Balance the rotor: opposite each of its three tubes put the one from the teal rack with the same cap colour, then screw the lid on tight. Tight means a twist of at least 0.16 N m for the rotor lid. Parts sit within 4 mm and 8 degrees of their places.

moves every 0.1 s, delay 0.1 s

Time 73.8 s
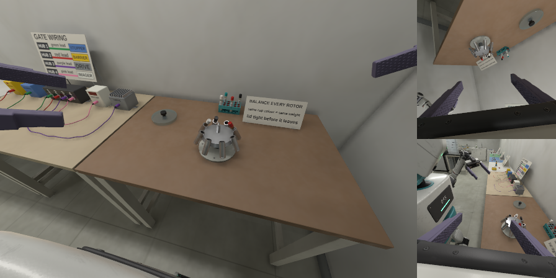C544 R557517291414548518525509596128e629541232 L430532310575542552447490584128e365563232

hold
B505500495
B517500483
B532499468
L502501504 B545498455
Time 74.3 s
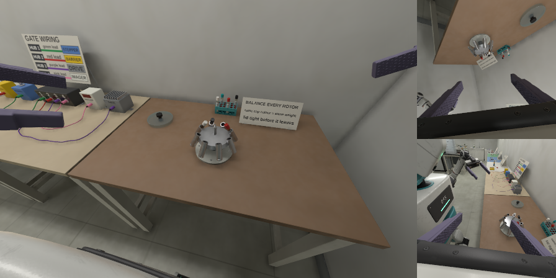C544 R557517291415548518525508596128e629541232 L430532310575541552447490584128e364564229

R502501502 B552498448
B553498446
L501500500 B548498451
B538498461
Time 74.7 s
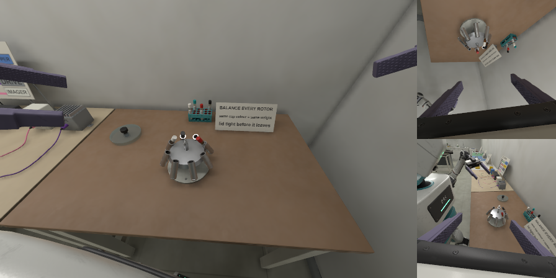C544 R557517291414548518525509596128e628541231 L430532310575542552447490584128e364563226

B524499475
L498499497
R498499498 L497499496
R498499498
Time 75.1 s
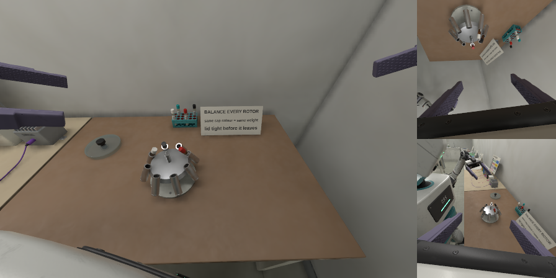C544 R557517291414548518525509596128e629541231 L430532310575542552447490584128e364563232

hold
hold
hold
hold
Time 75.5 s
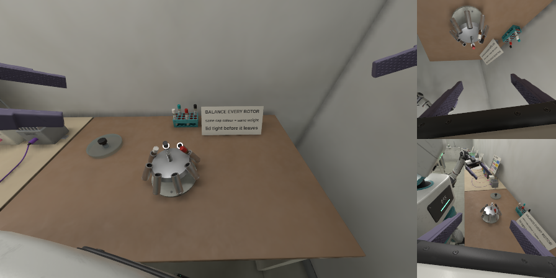C544 R557517291414548518525509596128e629541232 L430532310575542552447490584128e365563232

hold
L501501502500501501460
L503504509503505505460
L505507517505509510460
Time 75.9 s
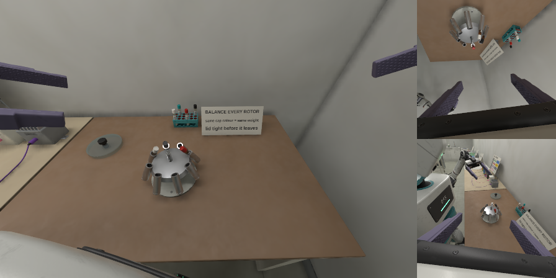C544 R557517291414548518525508596128e629541232 L430532311575543551449489585128e364563232

L507509521506511513460
L507511523506511513460
L506512525506511513460
L506512526507511513460
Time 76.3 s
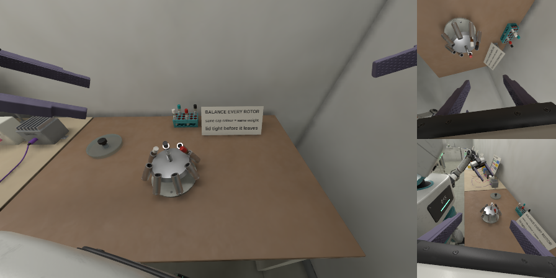C544 R557517291414548518525508596128e629541232 L433537320574553542467473591078e362555242

L507513526507511513463
L507513526506511513500
L507513526506511513500
L507514526507511513500
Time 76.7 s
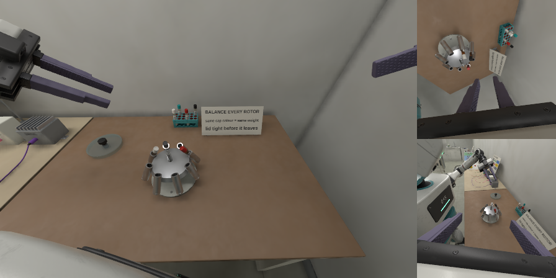C544 R557517291414548518525508596128e629541232 L436542332569564535491460591030e362545253

L507514525507511513500
L507513525507510513500
L507513526507511513500
L507514526506511513500
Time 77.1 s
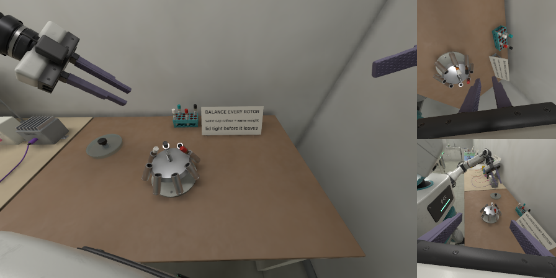C544 R557517291414548518525508596128e629541232 L439549343561574530516451586030e364535264

L507514526506511513500
L507514526507511513500e514478521
L506514525507511513500e515477519
L506513525507511513500e517479520
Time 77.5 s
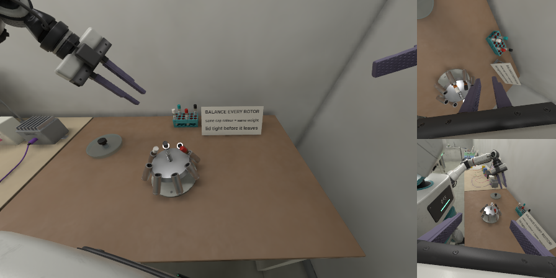C544 R557517291414548518525508596128e629541232 L442555355550582527541450576030e370525275

L506514525507511513500
L506515525507511513500
L507515525507511513500e521483519
L507515525507511513500e522484518
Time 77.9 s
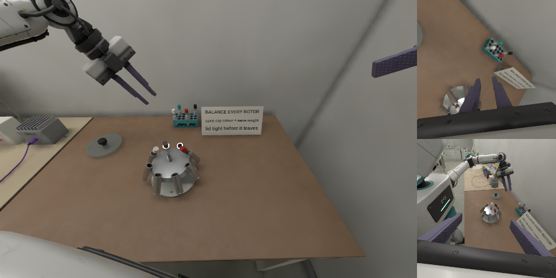C544 R557517291414548518525508596128e629541232 L445562366537588528564454562030e378517284

L507515525507511513500e524485518
L506516525507511513500e525486517
L506515525507511513500e525489516
L506515525507511513500e524495517
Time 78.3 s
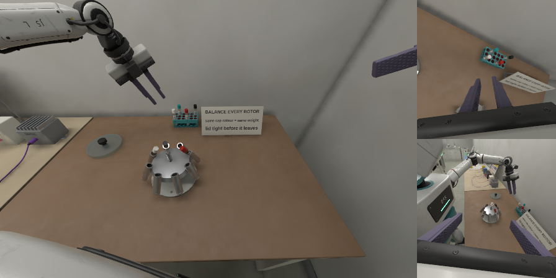C544 R557517291414548518525509596128e629541232 L448569378524592531582464544030e389510293

L506515525507511513500
L506516524507511513500
L506517524506511513500
L506517524506511513500
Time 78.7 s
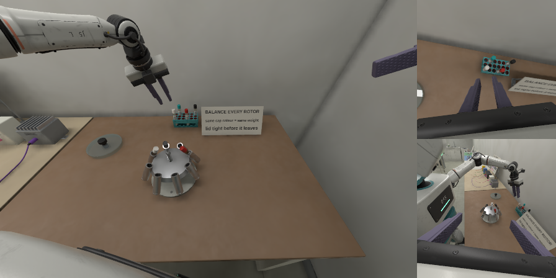C544 R557517291414548518525508596128e629541232 L451576389511592537594478526030e400508300

L505517521507511513500
L504517519507511512500
L503519515506509510500
L502520511504506507500
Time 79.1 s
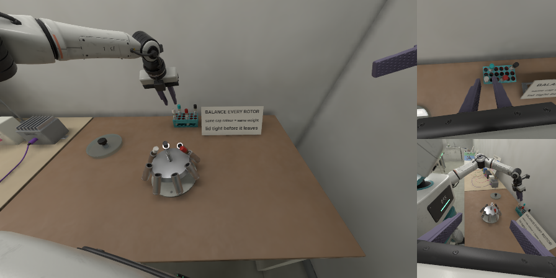C544 R557517291414548518525508596128e629541232 L453584398500590544600496508030e410510306

L501512506502503503500
hold
L499500500
hold
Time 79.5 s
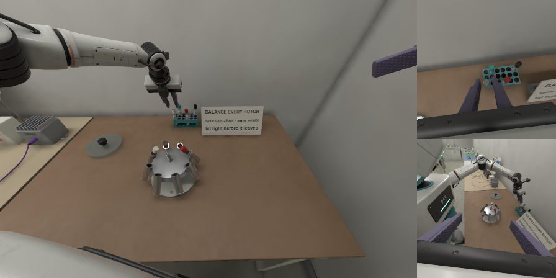C544 R557517291414548518525508596128e629541232 L453588400498588547600500504030e413512308

L500500500
hold
L499499500
L498500500 B499500498
R501500499 L497500500 B499500495
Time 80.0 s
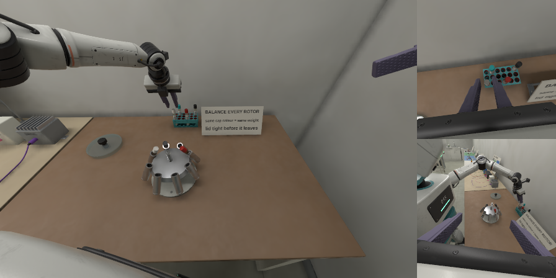C544 R557517291414548518525509596128e629541232 L453588400498588547600500504030e413512308

R502500498500501500500 L496500500500499500500 B498500493
R503500498 L495500501 B498500491
R503500497500501500500 L492500501500498500500 B498500489
R503500498 L489500500 B497500487
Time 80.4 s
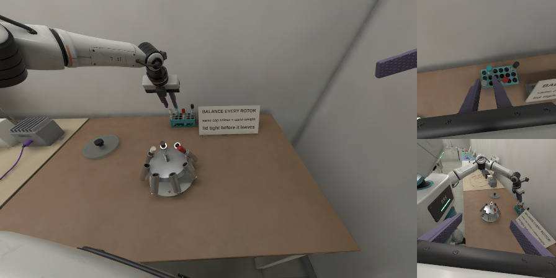C544 R558517290415548519526509596128e629541231 L451588400498588547600500505030e412512307

R503500498500501500500 L487500500500498500500e491503498 B497500486
L485499499500497500500 B497500484
R502500498500501500500 L483500499500497501500 B496500482
R503500498 L481500499500497501500 B496500480
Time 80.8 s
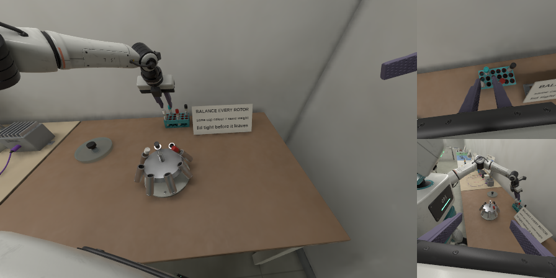C544 R559517290415548520528508596128e630541230 L444589400496588547600500509030e408513306

L479500498500497500500 B496500479
R501500499500501500500 L477500498500496500500 B495500479
R501500499 L475500497500496500500 B495500478
R501500498 L473499496500496500500 B495500477
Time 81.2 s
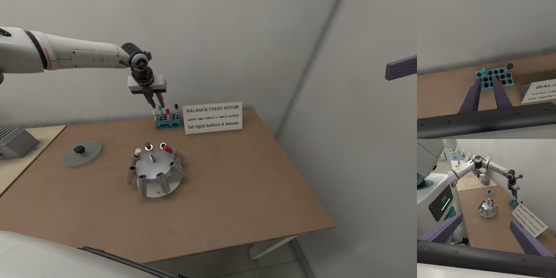C544 R560517289415548522529509595128e630541228 L435589399493588546599500514030e403513304

L474500496500496500500 B495500477
L473501495500495500500 B495500477
L472500494500495500500e484504491 B495500477
L473500493500496500500 B495500478
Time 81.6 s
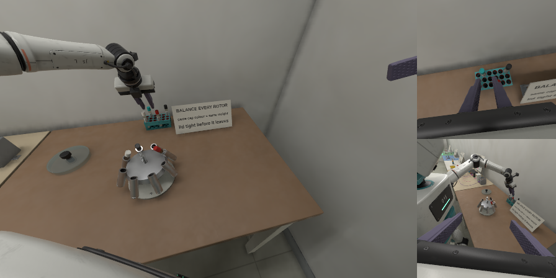C544 R560517289415548522529508595128e630541228 L422588397490588546598500521030e397513300

L473500493500496500500 B496501479
L473500493500495500500 B496501479
R499500501 L475501493500495500500 B496500480
L476500492500496500500 B496500482
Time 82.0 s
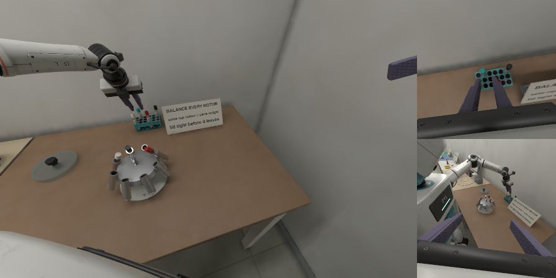C544 R560517289415548522529509595128e630541228 L411589394487588545596500528030e390514295

R499500501500499500500 L478499491500496500500 B496500483
R498500502 L478501492499496501500 B497500484
R498500502 L480501493499497501500 B497500486
R499500502500499500500 L482500493500497500500 B497500489
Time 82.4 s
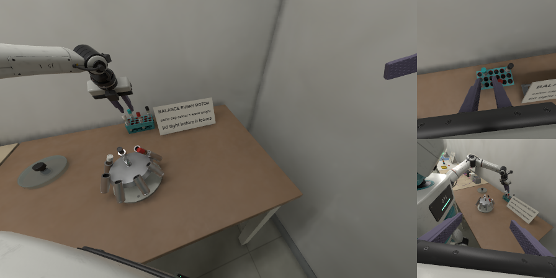C544 R559517289415548521528508596128e630541229 L401588390484588544594500533030e385514291

R498500502 L483500492500497500500 B498500491
R497500502500499500500 L485500493500498500500 B499500493
R497500503 L489500496500498500500 B499500495
R498500502500499500500 L492500496 B499500497
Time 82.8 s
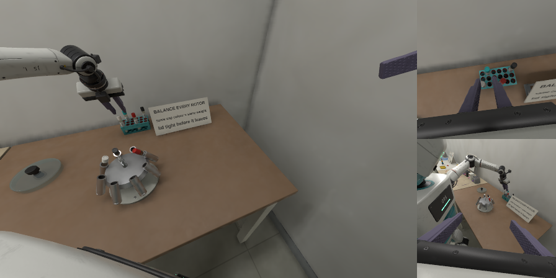C544 R558517290415548519527509596128e629541230 L394588387483588544593500537030e382516288

R498500502 L494500496500499500500
R498500502 L495500497500499500500
R498500502 L496500498
R498500501500499500500 L497500499
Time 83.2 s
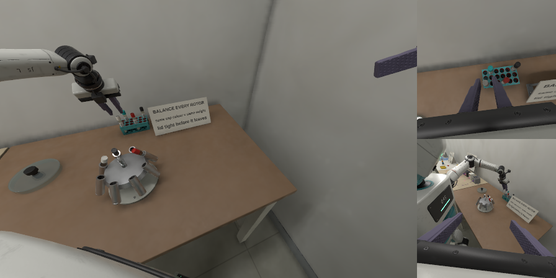C544 R557517291414548519526508596128e629541231 L391588386482588543592500538030e380516286

hold
hold
hold
L499509500499504500500
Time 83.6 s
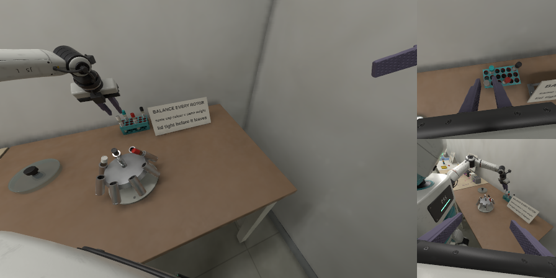C544 R557517291414548518525508596128e629541232 L390588385482588543592500538030e380516286

L498518501499508499500
L498520502499506499500
L499517503
L500513503
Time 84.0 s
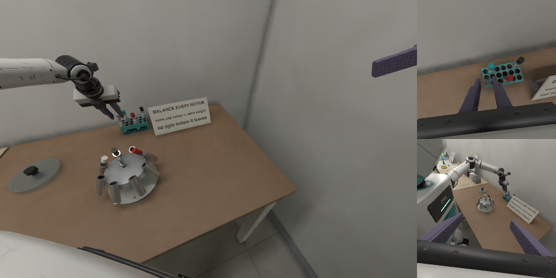C544 R557517291414548518525508596128e629541232 L390595386486589543595500531030e379519286

L499510502
L499505501
hold
hold
